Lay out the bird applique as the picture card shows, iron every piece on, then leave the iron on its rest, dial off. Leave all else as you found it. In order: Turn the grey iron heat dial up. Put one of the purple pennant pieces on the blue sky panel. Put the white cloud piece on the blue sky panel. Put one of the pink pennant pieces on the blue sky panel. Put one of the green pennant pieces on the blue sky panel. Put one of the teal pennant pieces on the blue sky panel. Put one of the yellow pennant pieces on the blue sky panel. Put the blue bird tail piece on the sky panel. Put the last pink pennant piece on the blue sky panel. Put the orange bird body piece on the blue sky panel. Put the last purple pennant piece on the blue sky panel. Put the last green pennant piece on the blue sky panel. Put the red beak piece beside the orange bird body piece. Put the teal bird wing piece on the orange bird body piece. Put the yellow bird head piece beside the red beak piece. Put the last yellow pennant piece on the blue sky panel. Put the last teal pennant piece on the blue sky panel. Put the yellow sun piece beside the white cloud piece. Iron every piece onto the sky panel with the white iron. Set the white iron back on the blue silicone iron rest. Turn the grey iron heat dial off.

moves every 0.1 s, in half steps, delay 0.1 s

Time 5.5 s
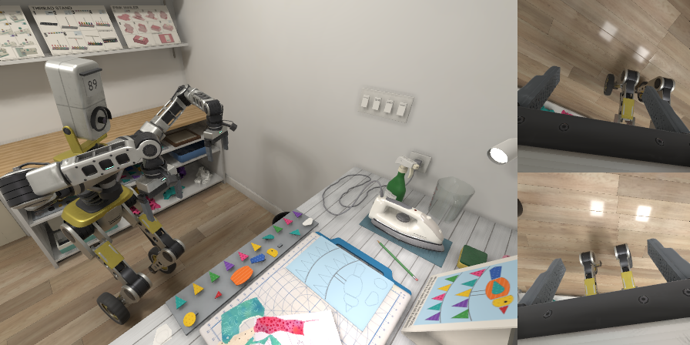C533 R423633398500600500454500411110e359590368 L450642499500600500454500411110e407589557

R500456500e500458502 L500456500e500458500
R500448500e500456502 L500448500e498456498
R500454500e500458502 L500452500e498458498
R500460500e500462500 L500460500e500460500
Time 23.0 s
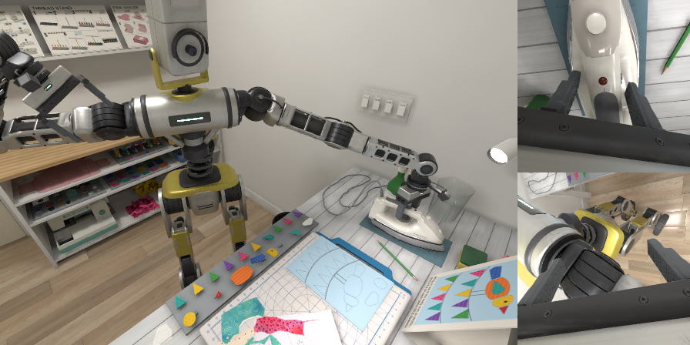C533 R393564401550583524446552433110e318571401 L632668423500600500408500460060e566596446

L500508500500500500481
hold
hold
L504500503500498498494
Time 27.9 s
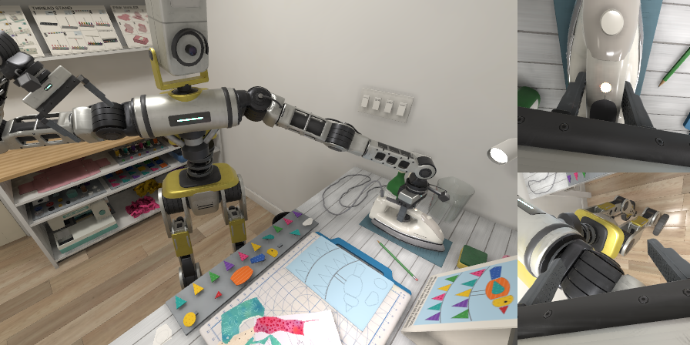C533 R392564401550583524446552433110e318571401 L632670423500600500422500437045e565595441

L500500500500444500500
L500500500500480500510
hold
hold
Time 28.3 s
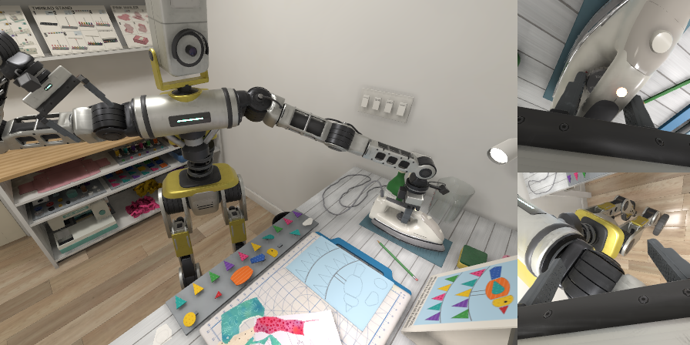C533 R392564401550583524446552433110e318571401 L632670423500600500456500410055e565596442

hold
L500500500500540500500
L500500500500578500500
L500500500500590500500
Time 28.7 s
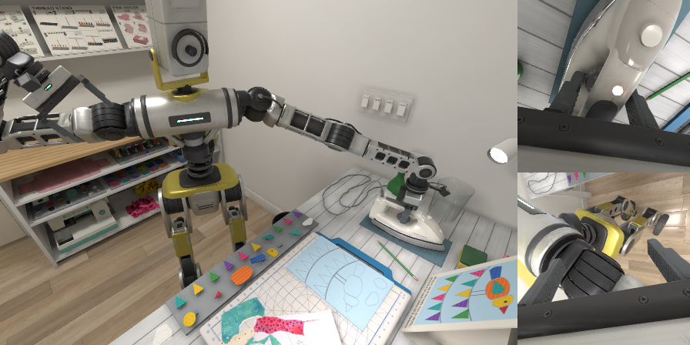C533 R393564401550583524446552433110e318571401 L632670423500600500438500421055e565596442

L500500500500584500500
L500500500500552500500
L500500500500518500486
hold
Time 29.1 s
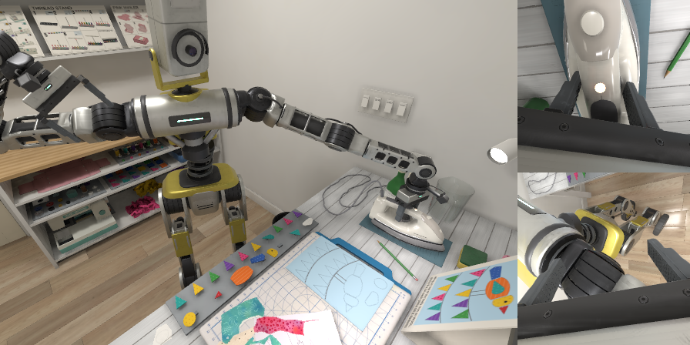C533 R393564401550583524446552433110e318571401 L632670423500600500408500460055e565596442

hold
hold
L500500500500492500500
L502500500500460500495
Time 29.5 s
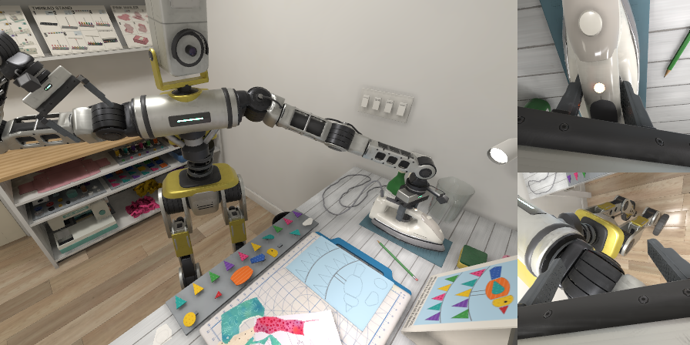C533 R392564401550583524446552433110e318571401 L632670423500600500409500459045e565596442

L500500500500426500500
L500500500500412500500
L500500500500416500500
L500500500500448500500
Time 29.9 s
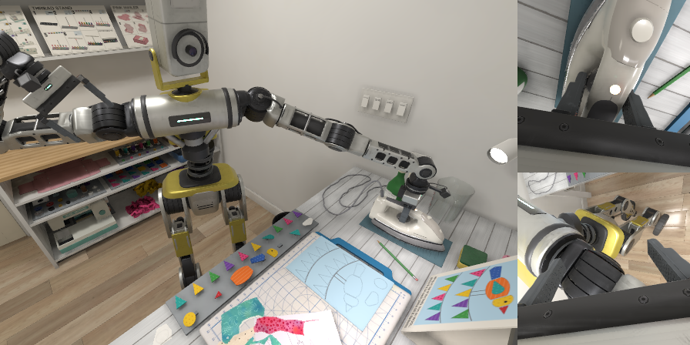C533 R393564401550583524446552433110e318571401 L632670423500600500449500414045e565596442

L500500500500484500510
hold
L500500500500500500500
hold
L500496500500502500500
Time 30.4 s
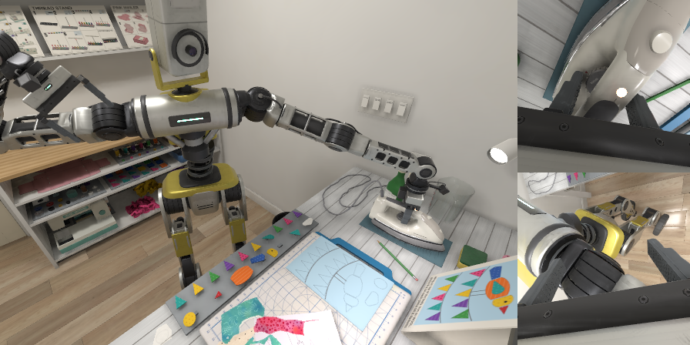C533 R393564401550583524446552433110e318571401 L632670423500600500456500410055e565596441

L500476500500510500500
L500448500500520500500
L498414500500534500500
L491394494500546500500
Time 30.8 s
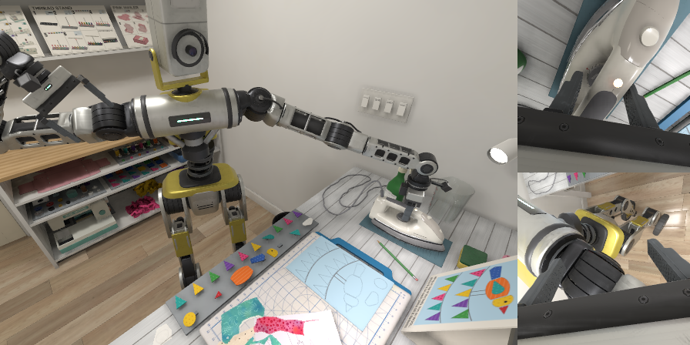C533 R393564401550583524446552433110e318571401 L632665423501600500449501414055e566596448

L465416478500554500500
L436452461500556500500e501476565
L411484451500558502500
L396504444500558502500
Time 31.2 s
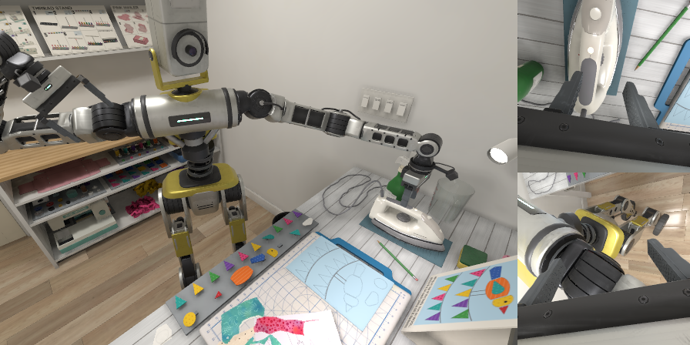C533 R393564401550583524446552433110e318571401 L625647418502600500420502440055e567591462

L404514457500550502500e498476534
L422516481498538502500e505446529
L430518492498534502500e509412520
L430518494498534502500e510372489
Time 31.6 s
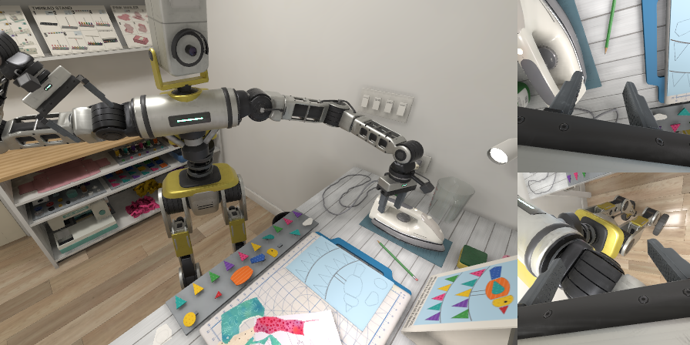C533 R393564401550583524446552433110e318571401 L605649410502600500403502474055e567583471

L434520507500530502500e505366472
L441520525500526502500e495402479
L442522531500526502500
L431526539498530502500
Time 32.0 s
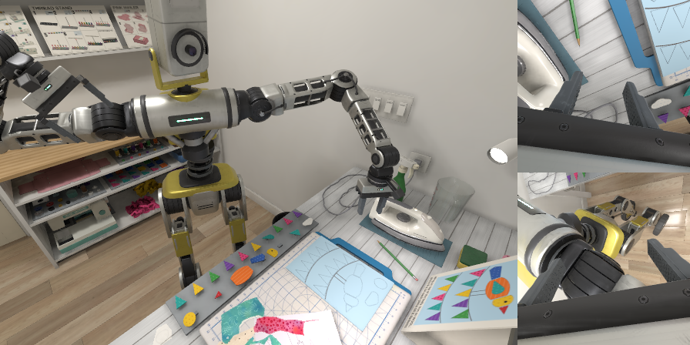C533 R392564401550583524446552433110e318571401 L590653411501600500400501498055e568558467

L412534552498538500500
L403538561500544500500
L400540562500544500500
L398540562500544500500
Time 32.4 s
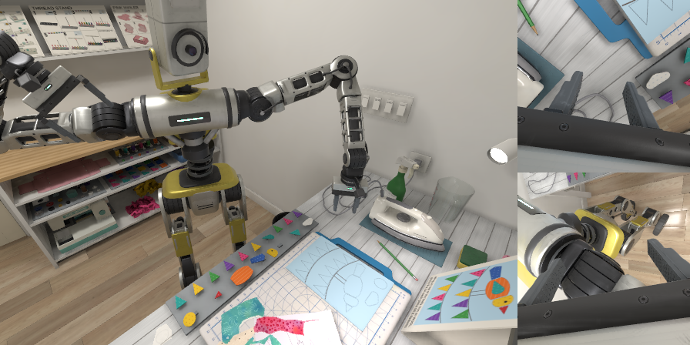C533 R392564401550583524446552433110e318571401 L571661423501600499403501526055e566548467

L398540562502546502500
L398540562502546502500
L401540560500546500500
L419538547498536500500
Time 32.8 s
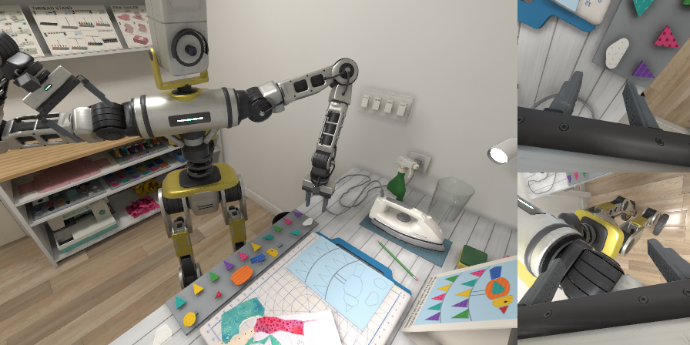C533 R392564401550583524446552433110e318571401 L548670437500600500418500557055e567552467

L448538530500524500500
L473528516500514500500
hold
hold
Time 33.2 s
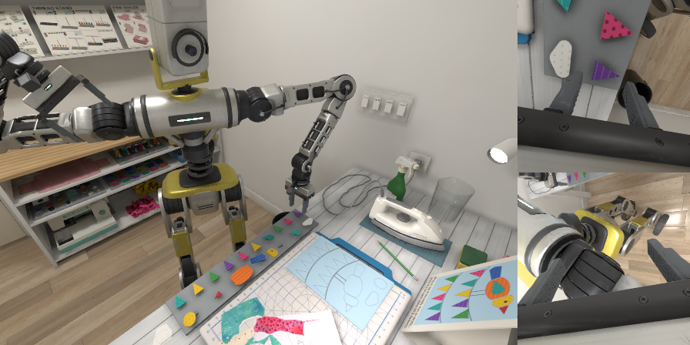C533 R393564401550583524446552433110e318571401 L535677444500600499431500573055e568563471

hold
hold
L498516500502500498500
L496530497
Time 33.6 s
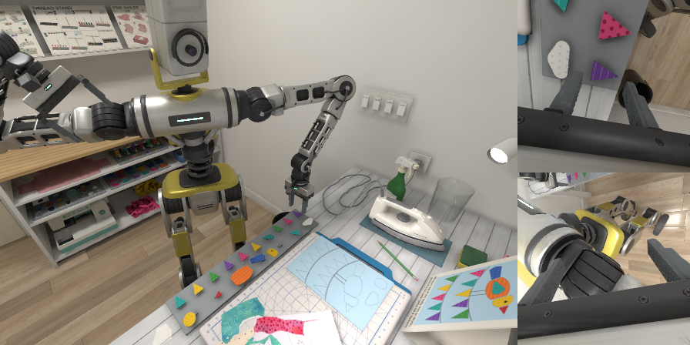C533 R392564401550583524446552433110e318571401 L535679444500600500432500573055e568566471

L496528497
L500522500
L500514500
L500506500500500500481
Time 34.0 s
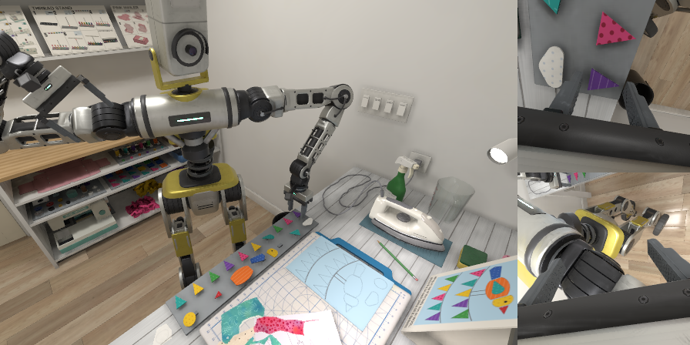C533 R392564401550583524446552433110e318571401 L535684444500600500432500573055e568571473

hold
hold
L500500500500500500495
L500496500
L500478498
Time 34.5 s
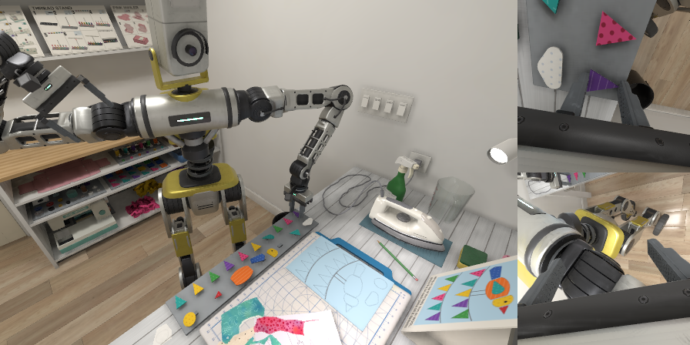C533 R393564401550583524446552433110e318571401 L535684444500600500432500573039e568572473

L499462492
L507460459500498500500
L515468423500496500500
L519482402502494500500
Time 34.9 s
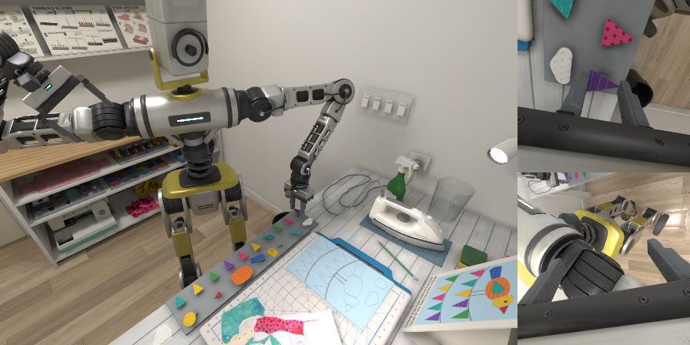C533 R392564401550583524446552433110e318571401 L535677440501600500431500572039e568567472

L518494392500494500500
L519500390500494500500
L521500390500494500500
L521500388498494500500
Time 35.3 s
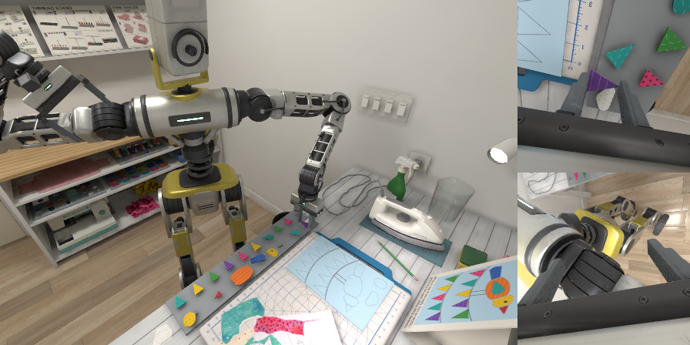C533 R393564401550583524446552433110e318571401 L539675417500600501428499569039e567583472

L521500388498494500500
L519500388500494498500
L519500390500494498500
L520502392498494498500
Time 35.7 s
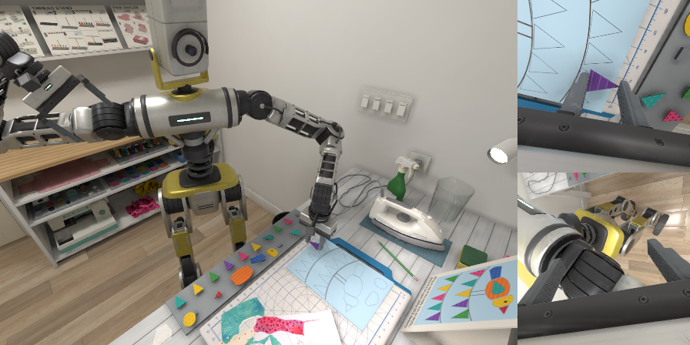C533 R393564401550583524446551433110e318571401 L544675392500600501425499566039e562605460

L519506398498494500500
L512518427
L509526461498498498500
L504520487
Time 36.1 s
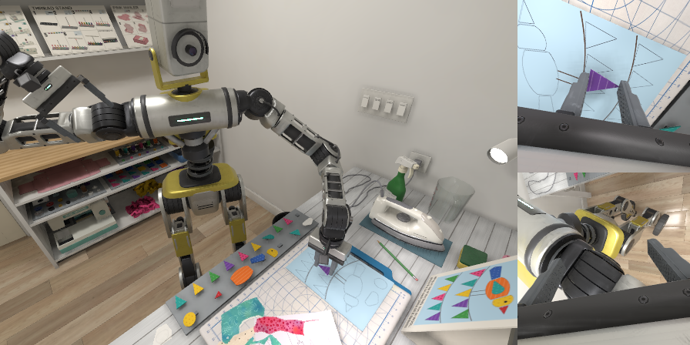C533 R393564401550583524446552433110e318571401 L547677371499600501422498563039e555614441

hold
hold
L502500500
L502502500
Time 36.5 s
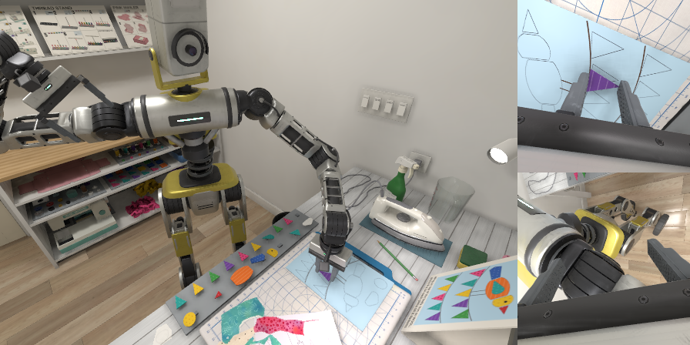C533 R392564401550583524446552433110e318571401 L548679369500600500422500563039e554615440

L500508500
L498516500
L498516500
L500510500
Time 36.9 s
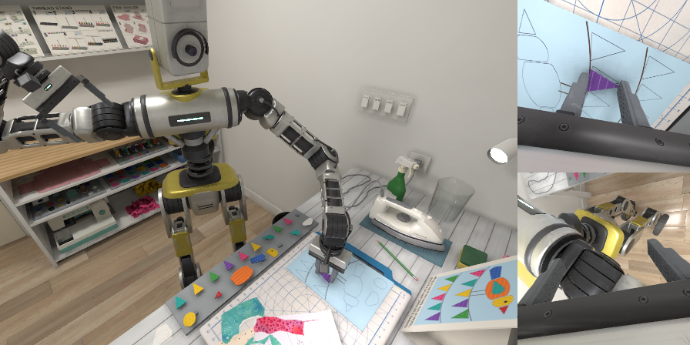C533 R393564401550583524446552433110e318571401 L548682369500600500422500563039e553616440

L500506502500498502500
L500502502500498502510
L500500500500500500507
hold
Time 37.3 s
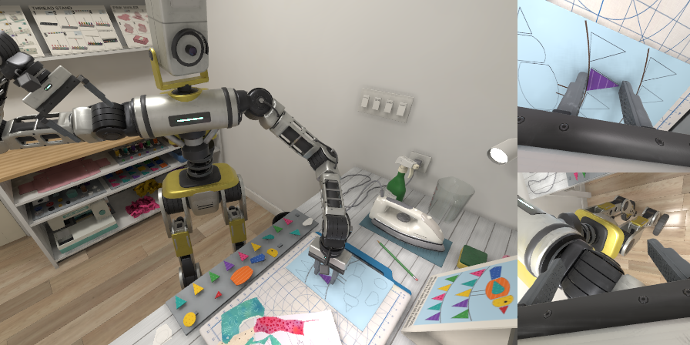C533 R393564401550583524446552433110e318571401 L548682369500600500422500562046e553616440

hold
L500496500
L501476504
L501456518500500500496
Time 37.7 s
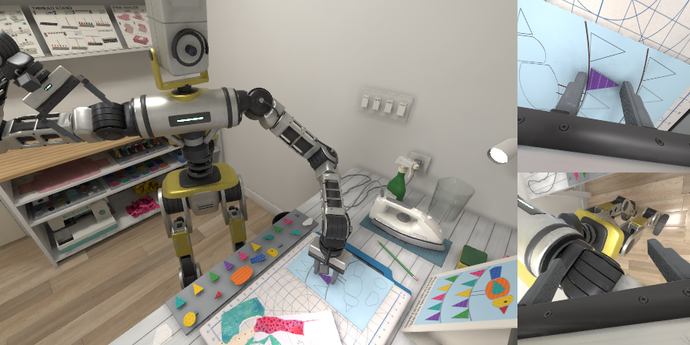C533 R393564401550583524446552433110e318571401 L548680369500600500422500562046e554615440

L498464559500504500500
L497482603500506500500
L498492623500508500500
L495498627500508500500
